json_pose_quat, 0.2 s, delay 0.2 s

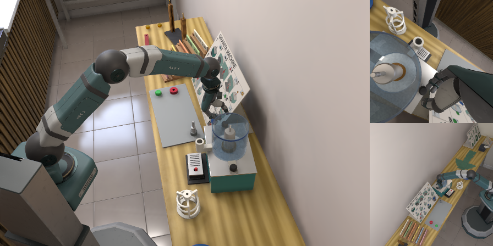R 502 -465 1010, 20 -63 -75, -16 73 -66, 24, tips 15 27 124, 24 66 125, 6 66 125. Base. Camera -386 -654 1954, 63 25 -74, 31 -95 -6
{"arm": {"position": [0.502, -0.465, 1.010], "rotation": [0.067, -0.113, 0.928, -0.347], "gripper": 0.024, "thumb": [0.015, 0.027, 0.124], "index": [0.024, 0.066, 0.125], "middle": [0.006, 0.066, 0.125]}, "base": [0.000, 0.000, 0.000]}

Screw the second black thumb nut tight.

{"arm": {"position": [0.499, -0.467, 0.965], "rotation": [0.095, -0.280, 0.905, -0.305], "gripper": 0.014, "thumb": [0.015, 0.033, 0.124], "index": [0.024, 0.062, 0.125], "middle": [0.006, 0.062, 0.125]}}
